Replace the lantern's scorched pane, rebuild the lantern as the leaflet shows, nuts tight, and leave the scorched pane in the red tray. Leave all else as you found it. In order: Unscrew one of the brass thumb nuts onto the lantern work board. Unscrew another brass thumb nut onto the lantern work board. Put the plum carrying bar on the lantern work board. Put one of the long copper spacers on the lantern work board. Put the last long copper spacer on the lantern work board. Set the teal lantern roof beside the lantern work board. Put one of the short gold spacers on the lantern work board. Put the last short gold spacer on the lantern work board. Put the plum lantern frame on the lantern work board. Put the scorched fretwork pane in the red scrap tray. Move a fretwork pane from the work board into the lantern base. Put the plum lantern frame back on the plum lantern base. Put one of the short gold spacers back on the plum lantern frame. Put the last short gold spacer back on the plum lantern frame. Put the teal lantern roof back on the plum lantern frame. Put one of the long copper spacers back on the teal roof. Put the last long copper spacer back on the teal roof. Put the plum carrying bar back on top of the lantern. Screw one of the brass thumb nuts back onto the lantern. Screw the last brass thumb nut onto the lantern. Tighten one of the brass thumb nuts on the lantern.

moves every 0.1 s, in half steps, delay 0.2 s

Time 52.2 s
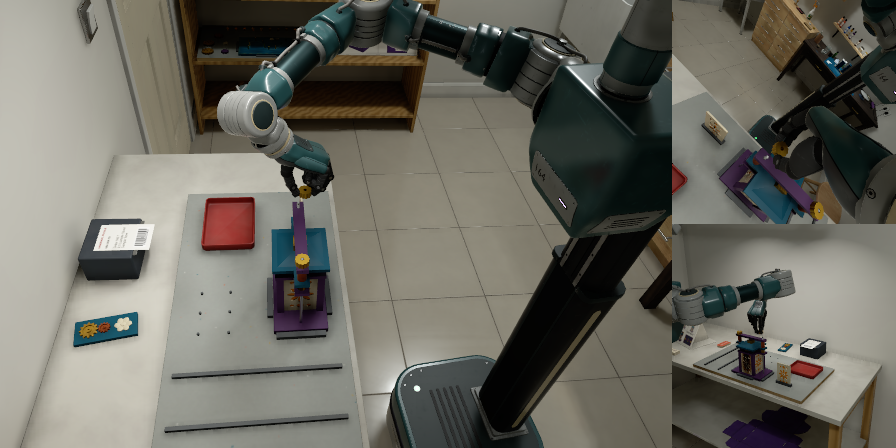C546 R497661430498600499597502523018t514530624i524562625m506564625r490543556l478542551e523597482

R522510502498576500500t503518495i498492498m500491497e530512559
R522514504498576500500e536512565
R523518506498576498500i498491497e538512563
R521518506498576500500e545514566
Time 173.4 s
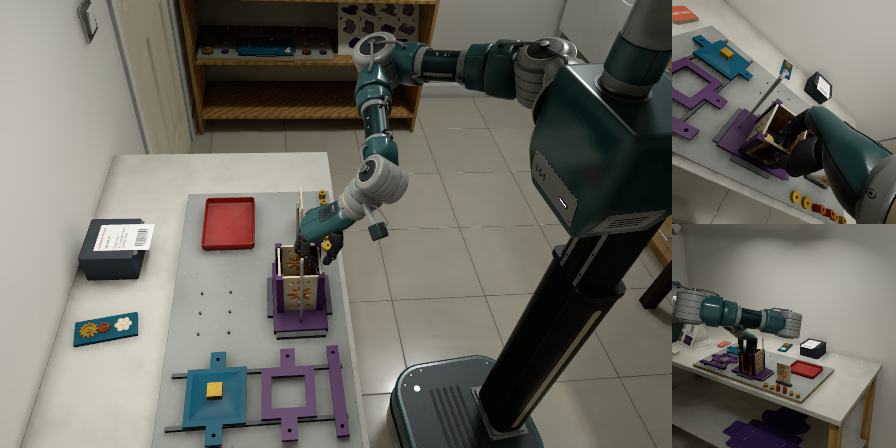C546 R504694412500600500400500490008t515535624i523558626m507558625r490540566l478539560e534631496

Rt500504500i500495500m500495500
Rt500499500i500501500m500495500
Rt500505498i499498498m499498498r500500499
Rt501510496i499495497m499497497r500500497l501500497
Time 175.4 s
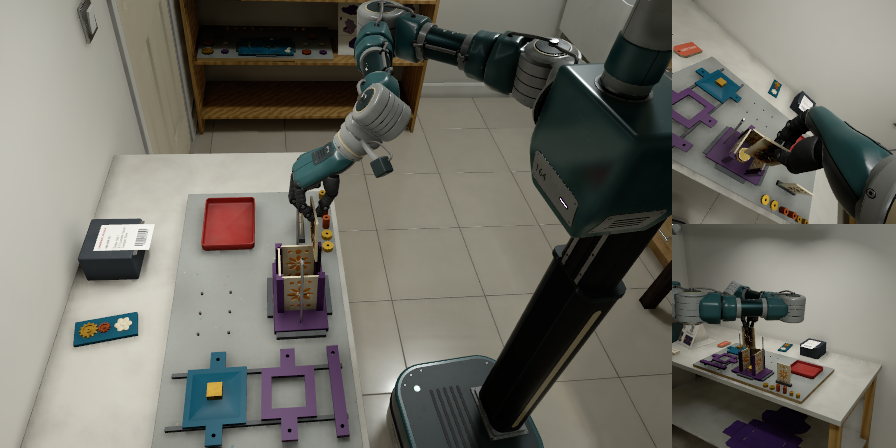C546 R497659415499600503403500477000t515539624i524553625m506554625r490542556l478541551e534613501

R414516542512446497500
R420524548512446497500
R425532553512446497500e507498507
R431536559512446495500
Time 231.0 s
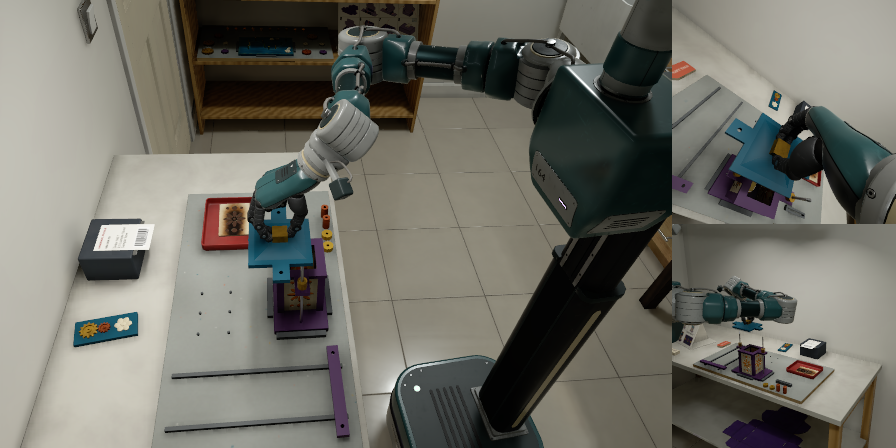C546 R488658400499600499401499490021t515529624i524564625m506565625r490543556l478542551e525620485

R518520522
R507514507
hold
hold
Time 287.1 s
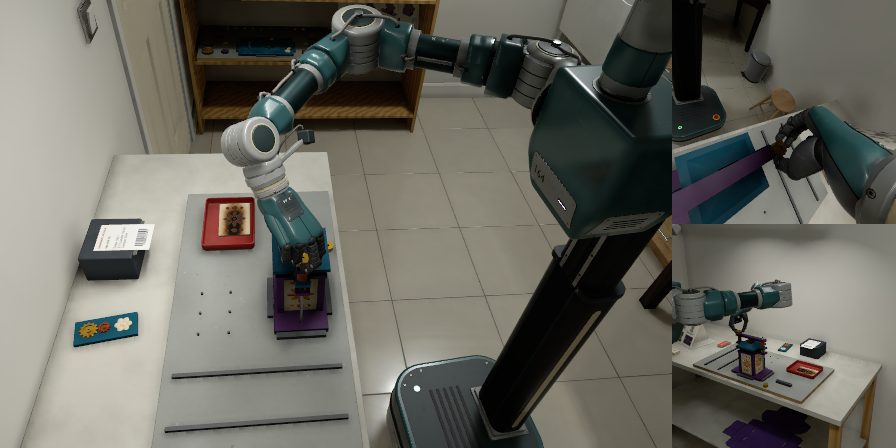C546 R496669393500600499552500415017t513530623i524563625m506562624r490540559l479540554e522608481

R506502499500590500500t506516495i498489496l500501498e524432536
R506502497500580500500
R506502497500570500500r500501499
R506500499500560500500
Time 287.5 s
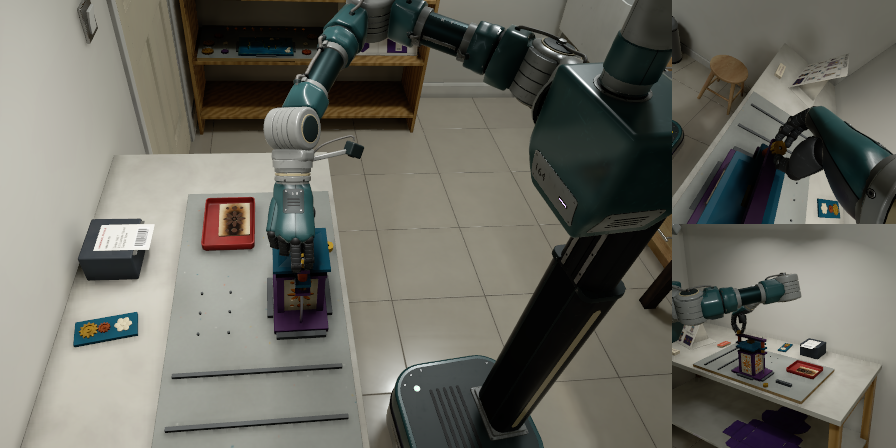C546 R496669394500600499490499400017t514530623i525563625m506562624r490541557l478541552e527595489

R506502499502556500500r500501499l500501499e505460493
R508502497502558500500e500502502
R508502497502566500500e495546511
R506500497500574502500t506516496i497489497r499501499e491572509
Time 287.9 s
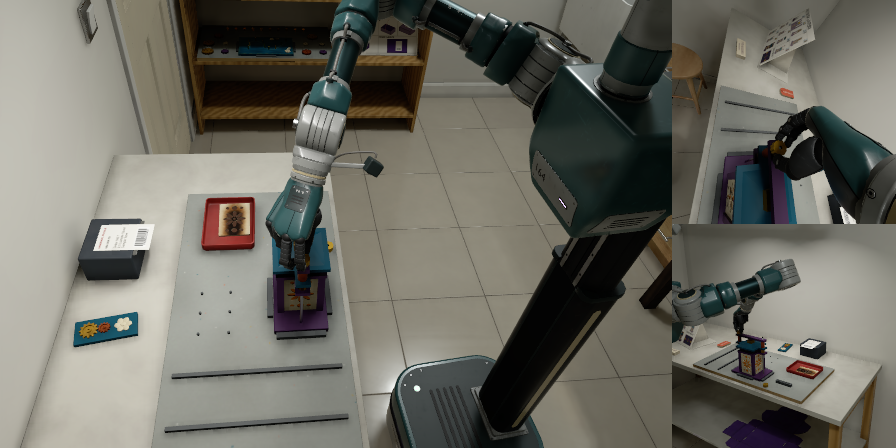C546 R496669394501600500452500412017t514530623i525563625m506562623r490542556l478542551e528588488

R504500496500584502500e485574495
R504500496500598502500
R505500493500612502500
R505500493502620502500
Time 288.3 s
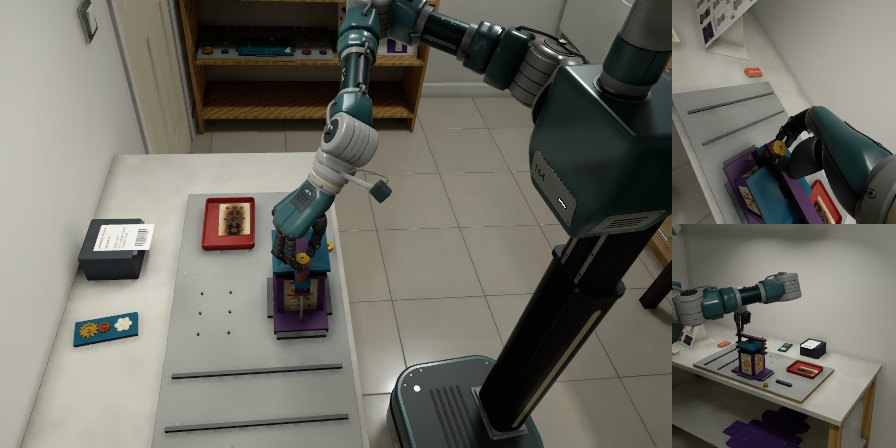C546 R496669394501600499412500453017t516530624i523564625m506561623r490543556l478542551e525601486

R503500494502620500500e462502393
R501498494502620500500e469500388
R501500494502620502500e477492392
R504500496502620500500e488470393
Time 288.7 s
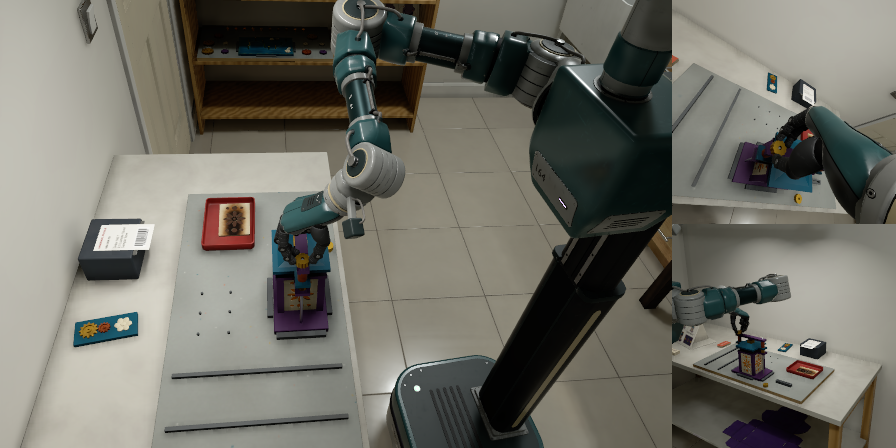C546 R496669394501600498406501533018t515530624i523564625m505561623r490543556l478542551e518602467

R504498496502610500500t504517494m500497499e498442400
R502498496502570502500
R502498496502528502500
hold
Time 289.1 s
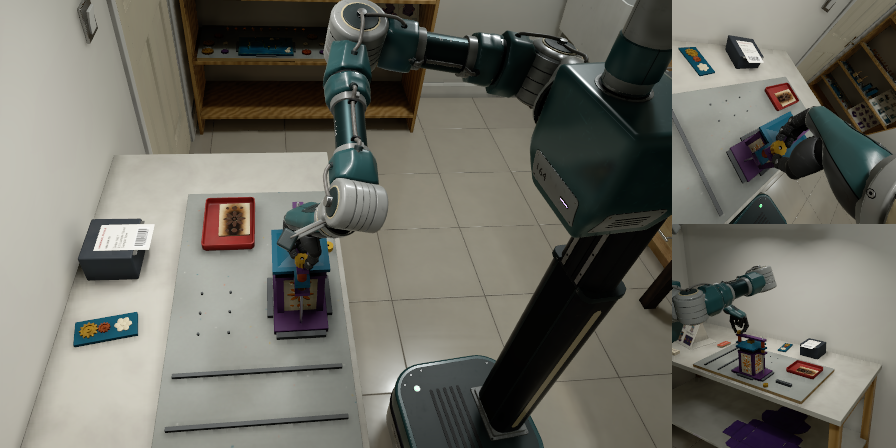C546 R497669393500600499449501586017t515531624i523564626m505562624r490543556l478542551e517595449

hold
Rt503512497i499489497
R500498498500494500500t502506499i499495499m500499500
R500498498500482500500t500499500i499500500m500501500e502486504
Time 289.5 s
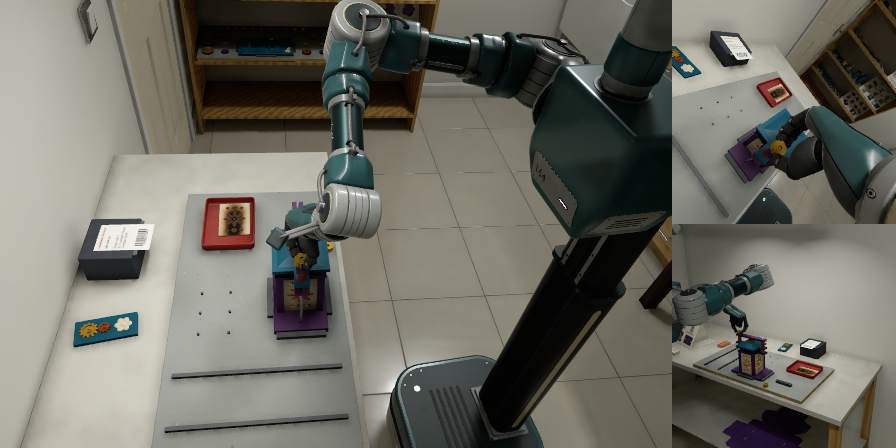C546 R497669393500600499451501587017t515531624i523564626m505562624r490543556l478542551e517595448

R500500498500450500500i500501500
R502500498500418500500t500499500i500502500m500502500
R502500500498394500500t500499500m500502500e511474573
R502500500498386500500i500501500
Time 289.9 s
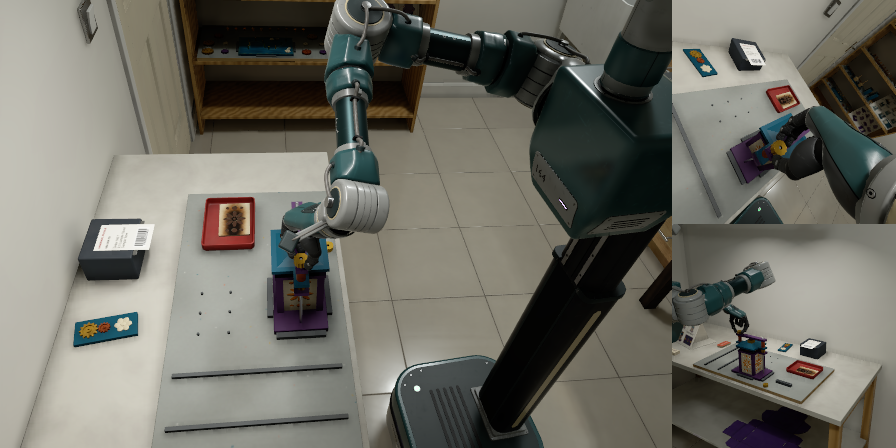C546 R497669393501600499426501568022t515528624i523566626m505564624r490543556l478542551e518592453

R504500500498382500500e522484600
R504500502498382500500
R502498500498380500500e534494603
R504500500498384500500m500499500
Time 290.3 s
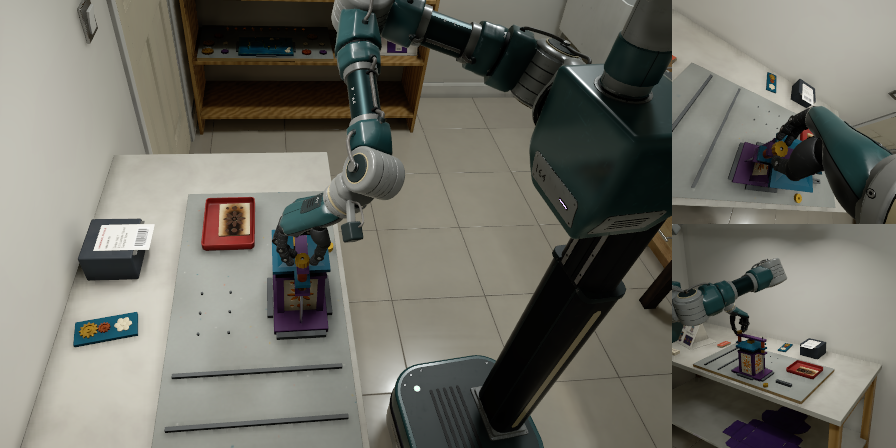C546 R496669393501600499400501493024t515527624i523567626m505565624r490543556l478542551e521588472

R502500498498400500500i500501500m501500500r500499502l500499501e530486563
R502500498498418500500t500499500m501501501r500499504l500499504e521476532
R502500498498430500500r500499504e515460507
R504500498498436500500r500500502l501499503
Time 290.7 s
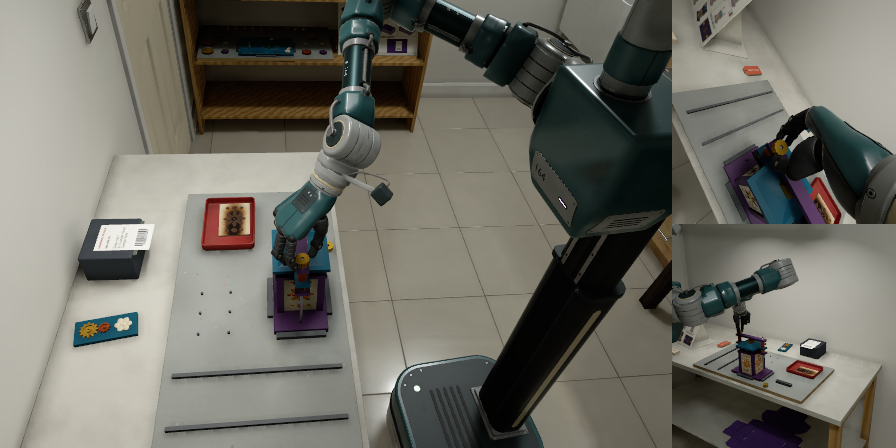C546 R496669394500600500429500430024t515528624i523568626m506565624r490542557l478541552e527585484

R502498500498444500500r500499502e504490500
R500498498498450500500e500532522
R502500498498452500500e495572533
R504500498500450500500r500500501l500500501e493588531
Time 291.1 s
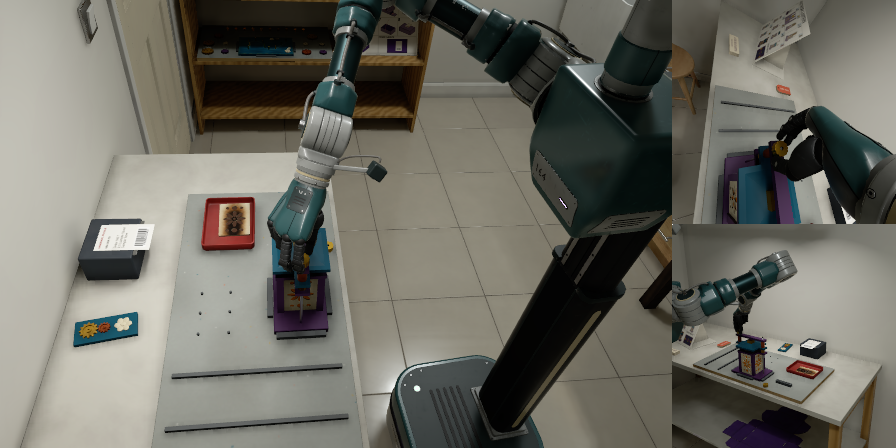C546 R496669393500600499462499407025t515527624i523568626m506566625r490541561l478540555e528583485

R504498500500440500500r500500501e492596521
R504498498500426500500i500499499m500501500r500500502l500500502
R504500498498414500500r500500502
R502498496498400500500r500500502l501500502
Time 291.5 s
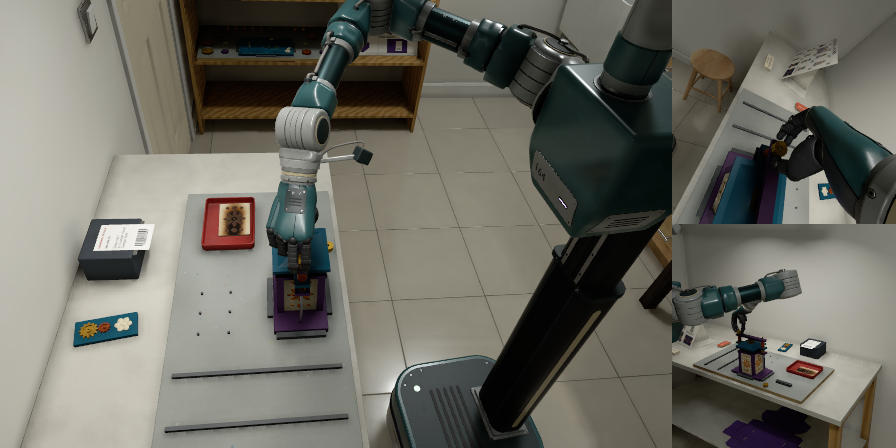C546 R496669394500600500502500400025t515527624i523568626m506566625r490541562l478540556e526600489

R502498498498388500500r500500502e467538427
R502498498498382500500r500500502l501500501
R502498496500380502500r500500502l500500501e468514395
R504500498500380502500
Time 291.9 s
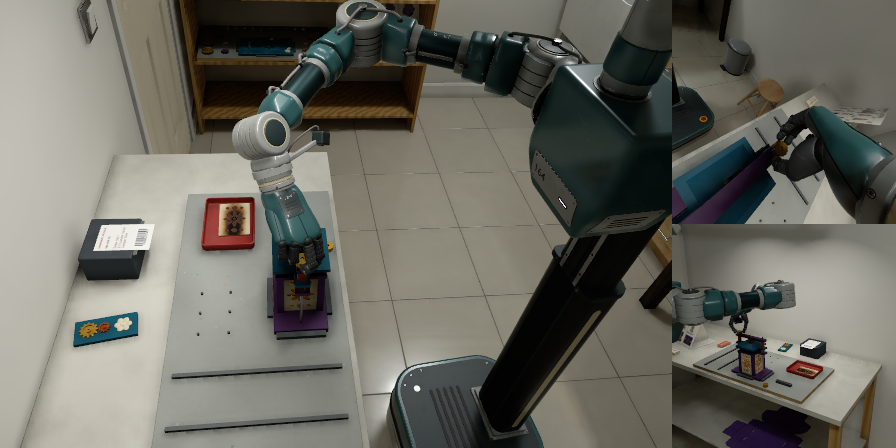C546 R496669394500600498569499428025t515527624i523567625m506567625r490540565l479540558e520609476

R502498498500380502500t500501500i500499500m500498500l500499501e479496385
R502498498502386502500t500504500i500496500m500495500
R502500498502396502500
R502502500502426502500t500501500i500496500m500496500
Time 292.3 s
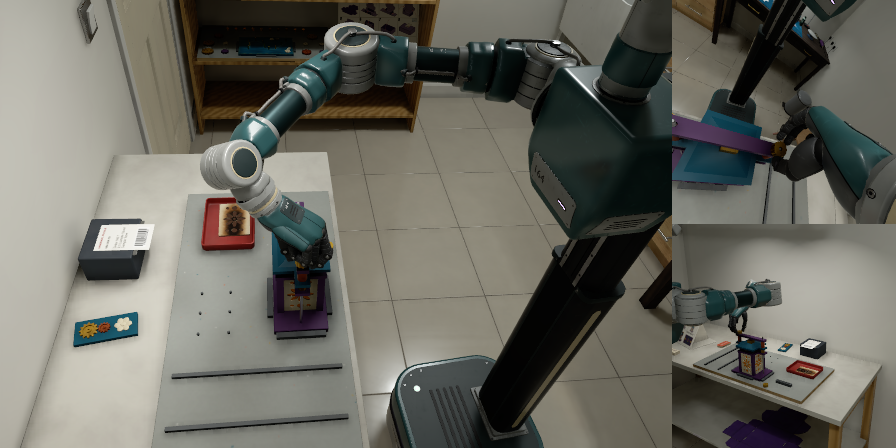C546 R496669393501600498600499501023t515528624i523566625m506565625r490540566l478539559e516609455

R500500500502464502500t500502500i500499500m500499500e499490468
R500500502502524504500t501509498i499496499m500497499r500500498l501501499
R500500502504580502500t501514496i499494498m500496498r500500497l501500497
R500500502502612500500m500494497l501501497e506512582
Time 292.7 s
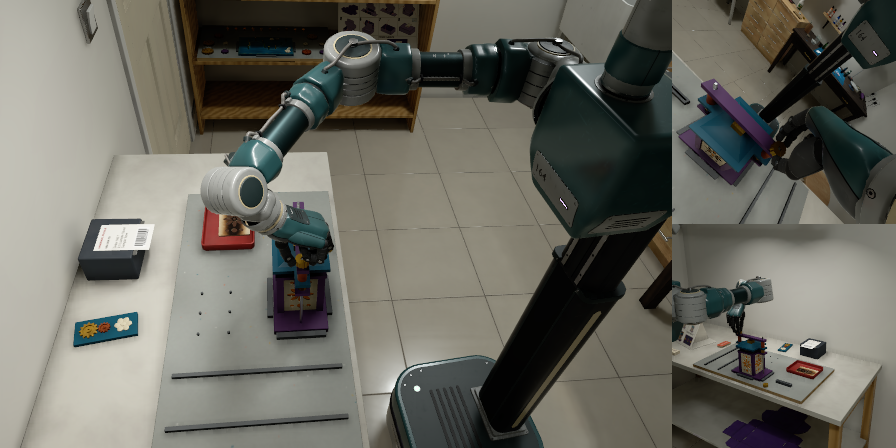C546 R496669393500600498596500527020t515529624i524565626m506563625r490540566l479539559e516608449

R502500502502620500500t502515496i499493498m500493497r500500497
R504498502502622502500t503515496i499492498m500492497r500500497l501500498e521498611
R504500500502622500500t504516495l500500498
R504500500500622500500r500500497l500500498e532484605
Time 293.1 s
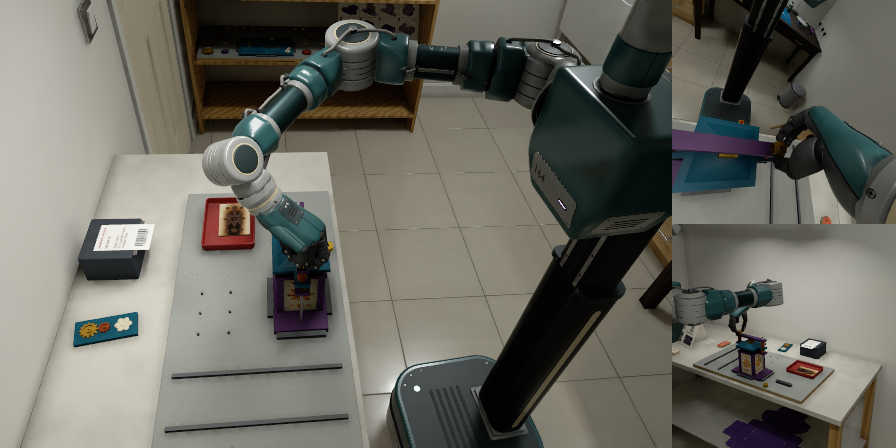C546 R496669393500600499587500451018t513530624i524564625m506563625r490540562l479540556e518610468

R504500500500620500500l500500498
R506500499500608500500e533456571
R506500499500594500500i498492497r500501497l500501498e527444548
R506502499500584502500
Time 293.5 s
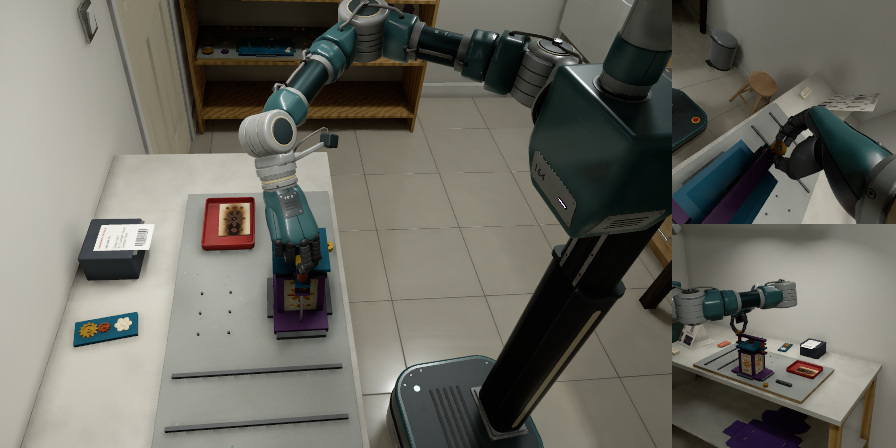C546 R496669394500600500525500403018t514530624i524564625m507563625r490540559l479540553e524604486

R506502499500574502500e515430509
R506500499500564500500t504516495r500501499l500501499
R506500497500560500500e505452489
R506502497500558500500e502490500
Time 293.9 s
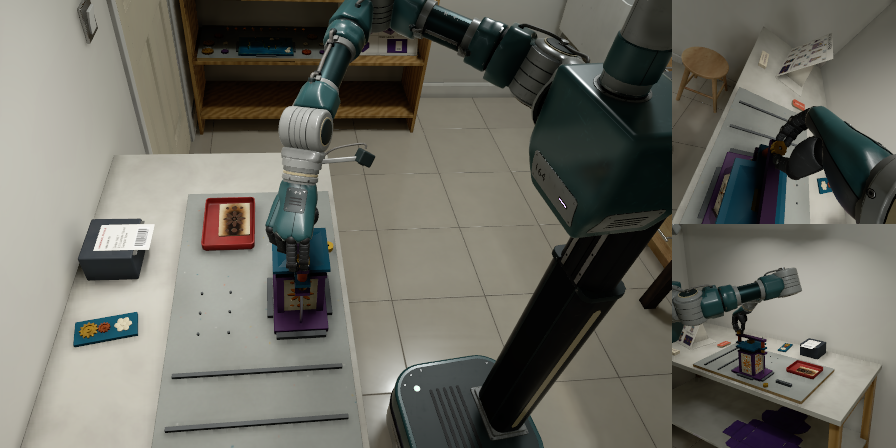C546 R496669394500600499473499404018t514530624i523564625m507563625r490541557l478541552e527590488

R508502497500564500500t504516495r499502499e497534508
R506500497500574500500e493564511
R504500496500580500500e488578501
R504500496500594502500
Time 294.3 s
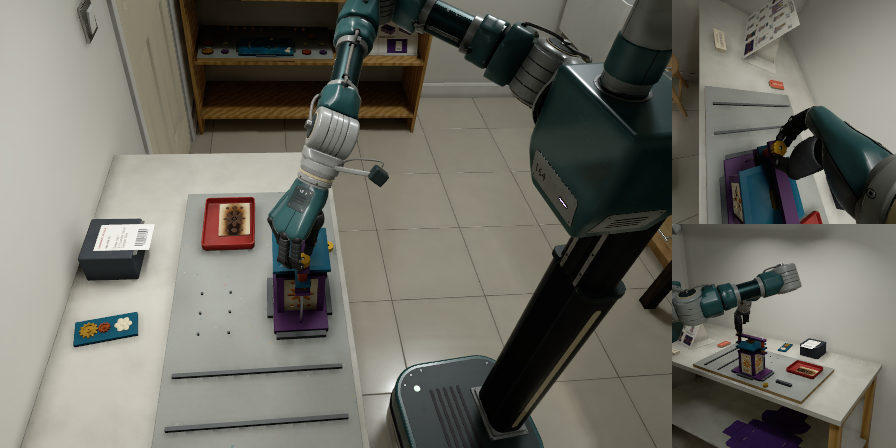C546 R496669394501600499434500425018t515530624i523564625m507562625r490543556l478542551e527594489

R506500495502608502500
R505498493502618502500
R503498494500620500500e462508395
R503498494500620500500e468502393
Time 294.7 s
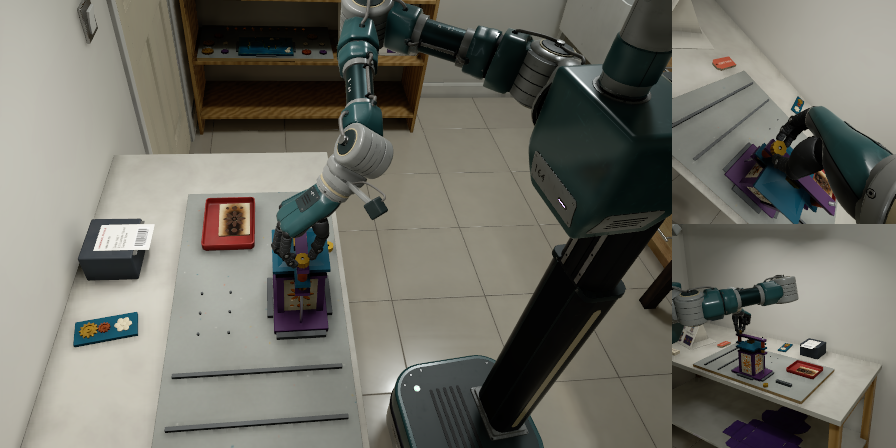C546 R496669394501600499401501486018t515530624i523564625m507562625r490543556l478542551e521603479

R501498494502620502500e475498388
R503498494504620502500e483478391
R502498496504618500500e494450396
R502496496502584502500e501450426
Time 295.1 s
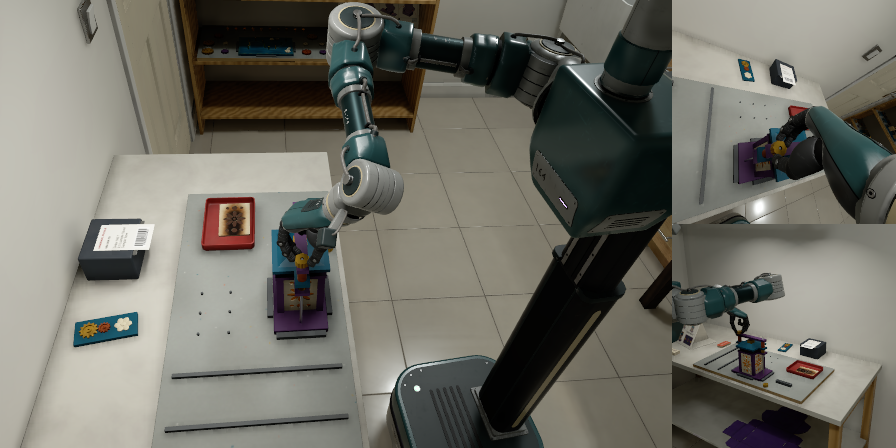C546 R497669394500600499416501555018t515530624i523564625m507562625r490543556l478542551e517603463

R502496496500540502500
R502498498
hold
hold
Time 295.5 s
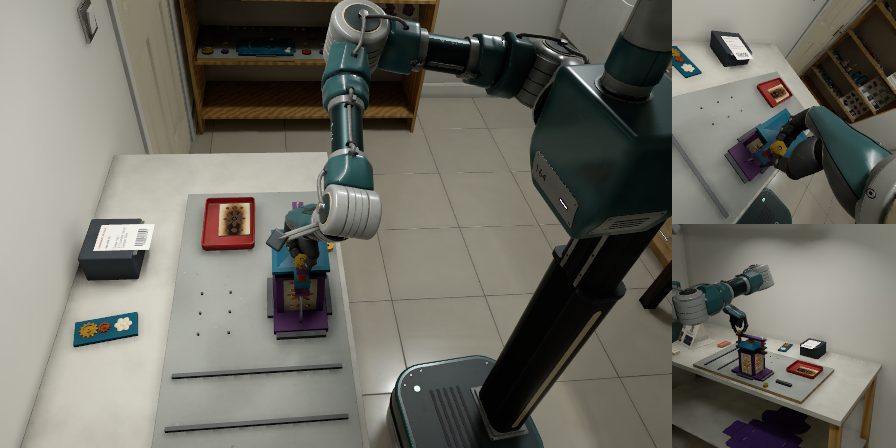C546 R497669393500600499451501587018t515530624i523564625m507562625r490543556l478542551e517596449

R500498496500494502500t502510497i500495499m499495498
R500498498500482500500t500502500i500499500m500499500
R500498498500450500500t500499500i500501500m500501500
R502498498500418500500t500498500i499501500m501502500e507474550
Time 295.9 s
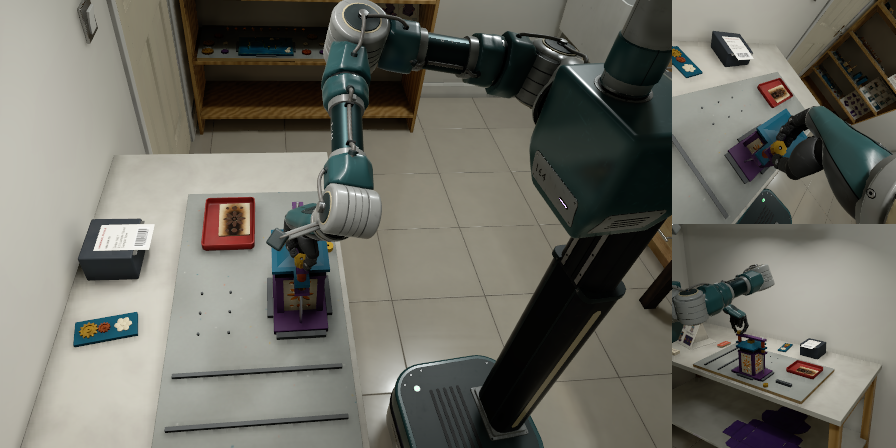C546 R497669393500600499447501585019t515530624i524565625m506563625r490543556l478542551e517595449

R504498500498394502500i500502500
R504500500498386502500i500501500e517474589
R504500500498382500500i500499500
R502500498500380500500e528488604
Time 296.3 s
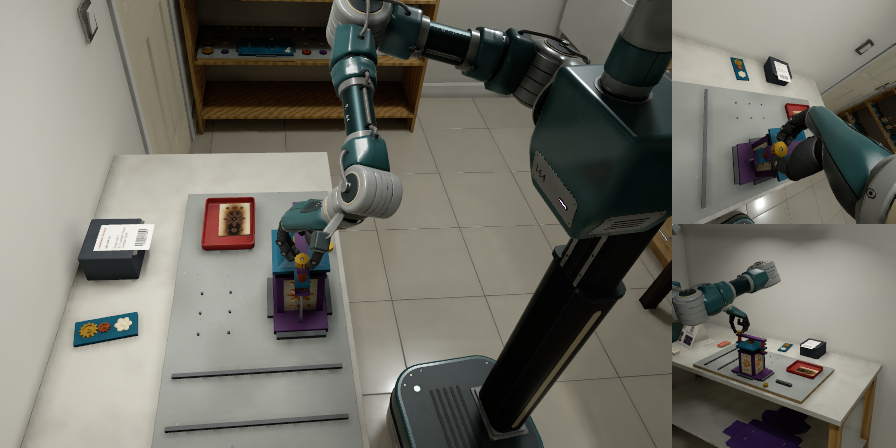C546 R496669393500600499406500534023t516527624i523566625m507565625r490543556l478542551e519590462

R502500500498380500500
R504500500498384500500e537490589
R504500500498402500500
R504498498498418500500e521476530
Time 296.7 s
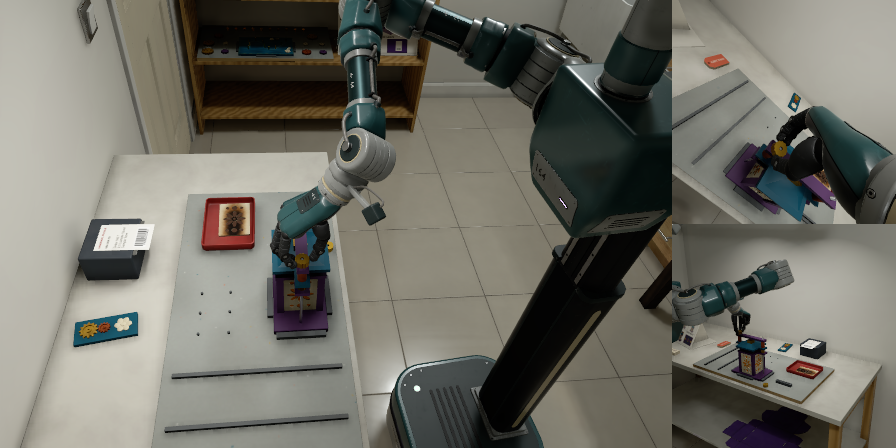C546 R496669394500600500411500454023t516527624i523566625m507565625r490543556l478542551e524588481

R504500498498428498500e515464509
R504500498498436498500
R502498498498444500500i500499499m499500499e504492502
R502498498498450500500e498536518
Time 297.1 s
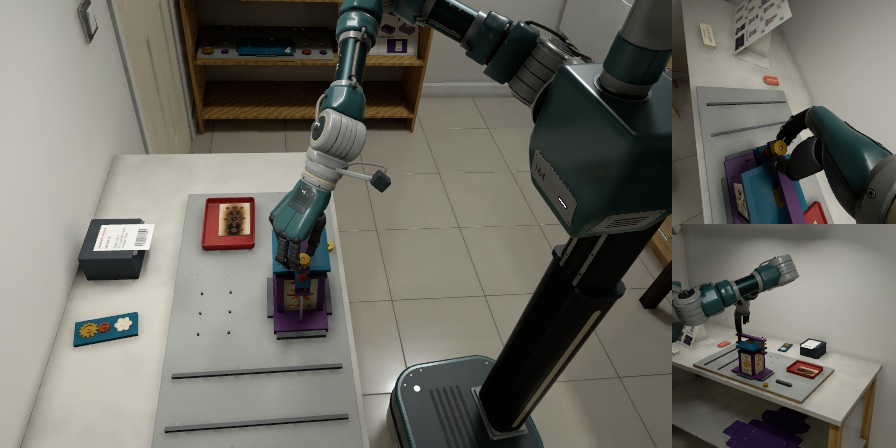C546 R496669394501600500447500415023t516527624i523566625m507565625r490543556l478542551e528582484

R502498498498450500500e495570531
R502500500500448500500e495588533
R502500498500438500500m501500501e492594517
R504500498500424500500
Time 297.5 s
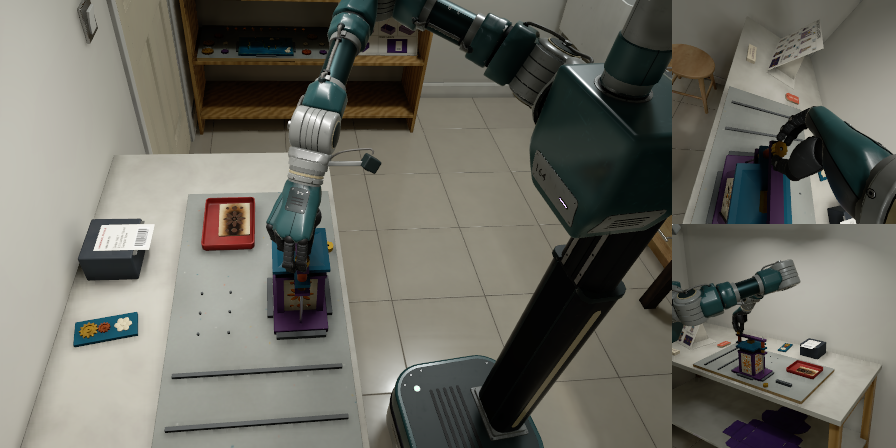C546 R496669393500600499479499402023t516527624i523565624m506565624r490543556l478542551e527592489

R504500498498412500500
R504498498498398500500
R502498498498388500500e467534425
R502498498498382500500m500499499
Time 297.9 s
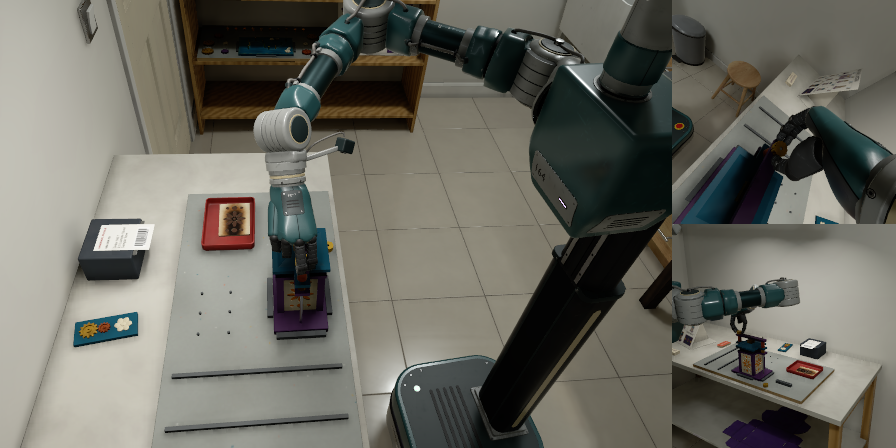C546 R496669394500600499537499407023t516527624i523565624m507566626r490543556l478542551e523607484

R502498498498380502500
R504500498500380502500e473508388
R502500498502382502500t499499500i501500501m499498500r501497510l501497508
R502498498502386502500i501498501m499496501e488490397
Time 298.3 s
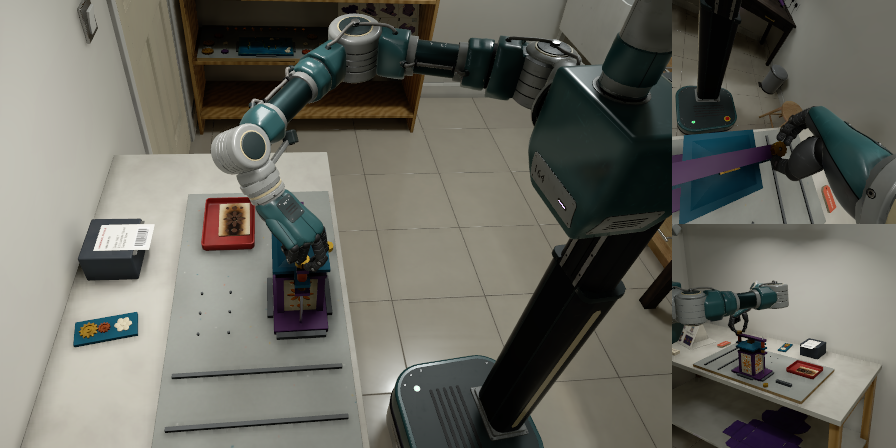C546 R496669393500600498593499464023t516527624i523565624m507565625r490543556l478542551e517611465

R502500500502398502500
R500498500502428504500m501500500
Rt501507499i499497499m500498499l500501500
R500500502502532502500t501513497i499495498m500496497r500500497l501501498e499498512
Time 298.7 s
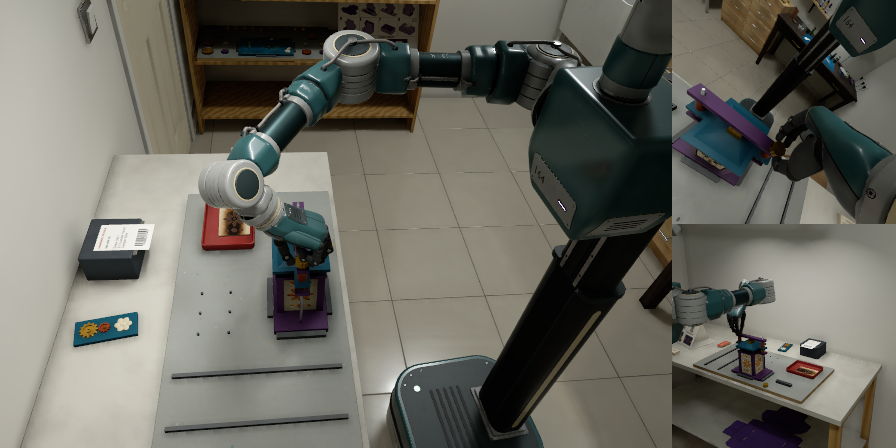C546 R496669393501600498596500527022t515526624i524564626m506562626r491540565l479539559e516609451

R500500502502586500500t501511498
R502500502502614500500t502511497i499494498m500495498l501500497e506504582
R504500502502620500500t503512497m500494498r499500497
R504500502502622500500t503514496i499493498m500493497l500500498e520500609
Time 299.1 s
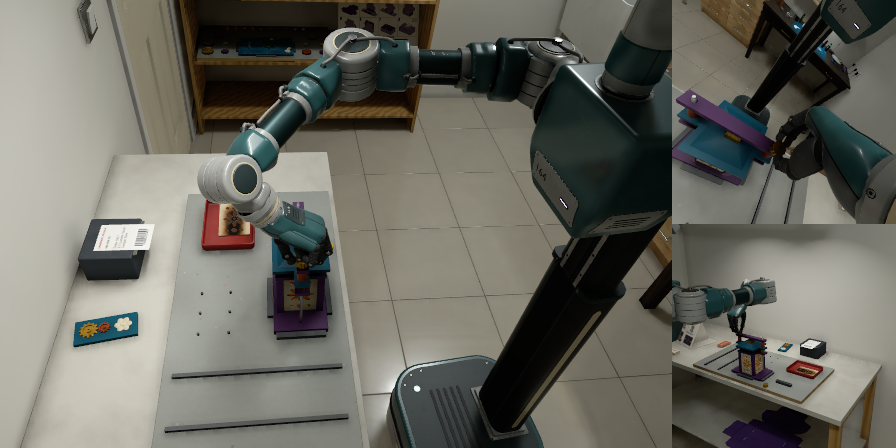C546 R496669393500600499599500488019t514529624i524564625m506562625r491540563l479539557e516610457

R504500502500622500500t504515496i499492498m499492497r500500497l500500498
R504500502500622500500r500501497l500500498e534486607
R506500499500620500500t504515495l500501498
R506500499500606500500r500501497l500501498e533456569
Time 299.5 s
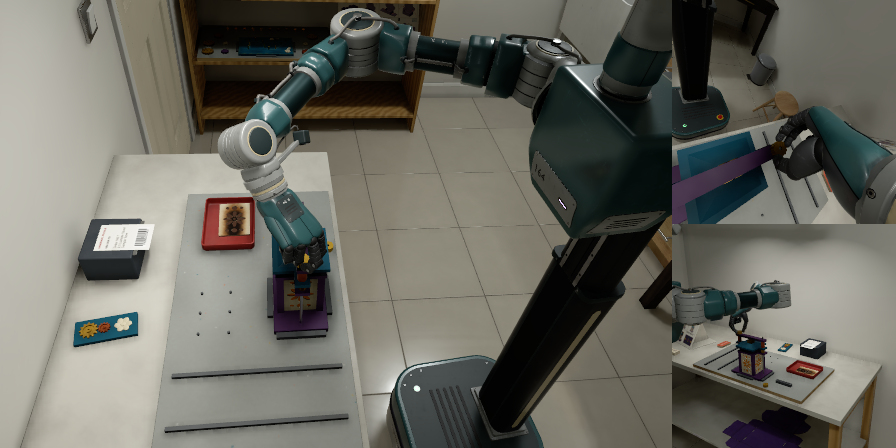C546 R496669393500600500566500425018t513530624i524563625m506562625r490540560l479540554e519609474

R506500499500594500500e526438546
R504502498500584500500
R504500498500574500500t505515496r500501499l500501499
R506500499500564500500
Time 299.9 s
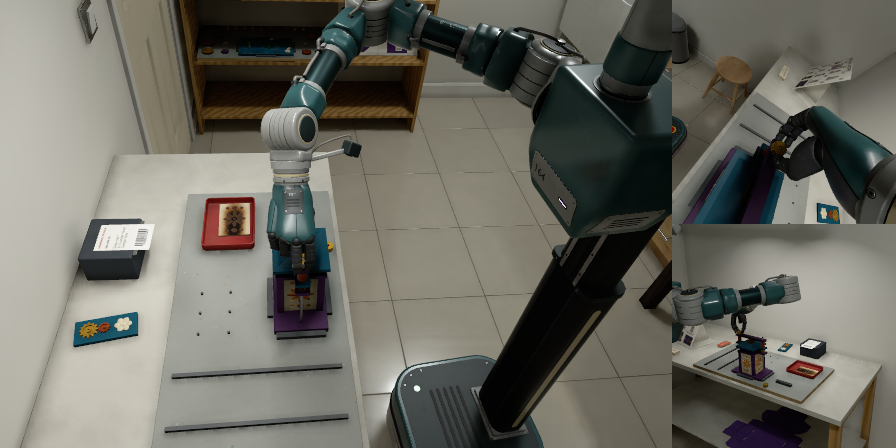C546 R496669394500600500494500400017t514530623i524563625m506562625r490541557l479540552e526597489

R506502499500558500500e505458493
R508502497500558500500m500493497r499501499e502494502
R508502497500566500500e497538508
R506502497500574500500e492556505
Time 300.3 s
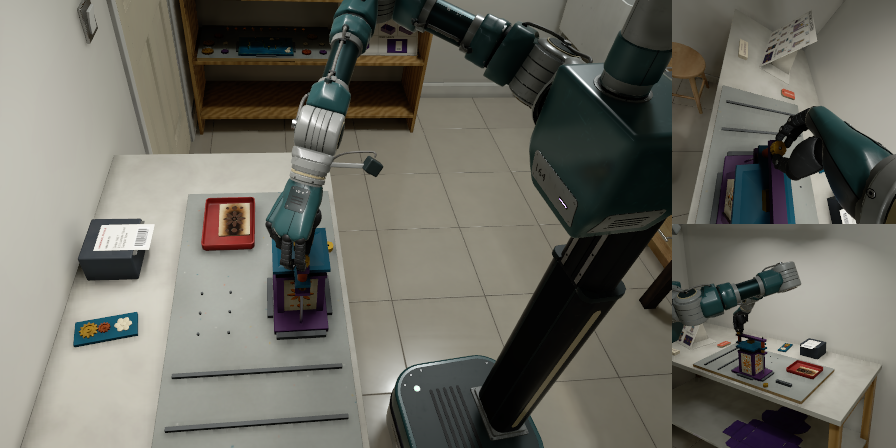C546 R496669394500600499454500411018t515530624i524563625m506562625r490542556l478541551e528589489

R504500496500582502500
R504500496500594502500
R503500494500610500500e465514431
R503500494500618500500
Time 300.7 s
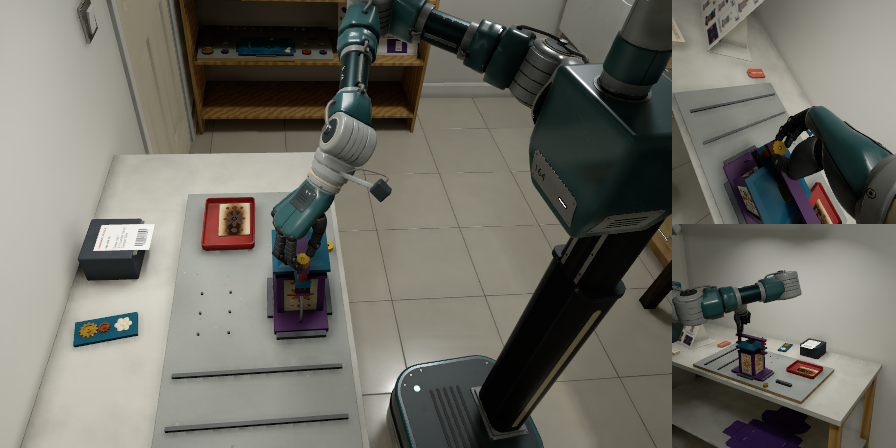C546 R496669394500600499414500449018t515530624i524564625m506561624r490543556l478542551e525598486

R503500494502620502500e462512395
R502498496502620502500e469512390
R502498496502622500500
R502500496502620500500e486490395
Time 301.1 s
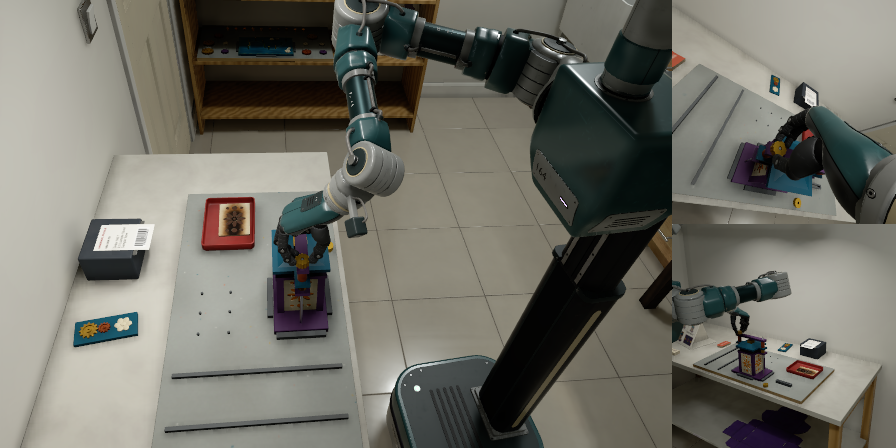C546 R496669394500600498404501529018t515530624i524563625m506561624r490543556l478542551e518600467

R504500496502614500500e496454396
R502496496502578502500e501454430
R502498496502536502500
hold
